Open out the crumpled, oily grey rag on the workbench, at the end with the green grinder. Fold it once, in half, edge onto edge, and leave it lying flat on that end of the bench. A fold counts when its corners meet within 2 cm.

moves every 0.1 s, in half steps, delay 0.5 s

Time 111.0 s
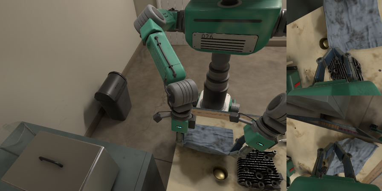C545 R506646330491596475531526591003e492571421 L549647315452587491530526592003e630554365

R512524547483500505500 L513524543483500505500
R509518533490500504500 L511518529489500503500
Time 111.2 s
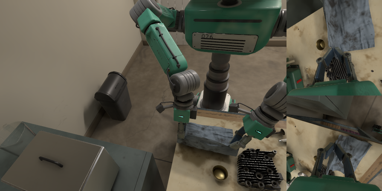C545 R509646337489594468530534589003e490562427 L551647323450585485530533589003e632549370

R502510520494500503500 L507508516492502500500
hold
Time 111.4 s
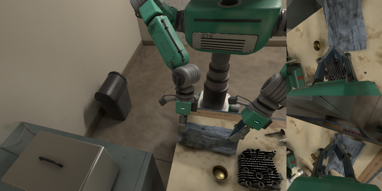C545 R511648344487591461529541586003e492554432 L553649330448583478528541587003e632544374

L500500503
R498498504 L499498501
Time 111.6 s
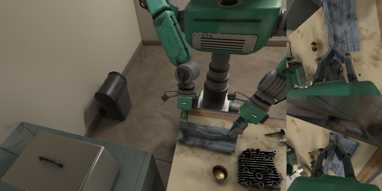C545 R513651349485588454528548583003e499548435 L555652335446579473527548584003e632543376

hold
hold
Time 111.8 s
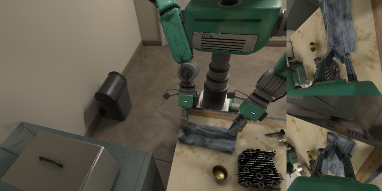C545 R514653352483586452528551581003e507545435 L556653337445578470527551582003e630542377

hold
R500502508e500504497 L501500504497500500500
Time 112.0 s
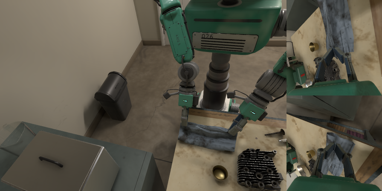C545 R514653352483586451527552581003e510544436 L556654337445578469527552581003e630542377

R500506514496500501500e521500496 L503506511496500501500
R502516523491500503500e547498497 L504514518493500501500
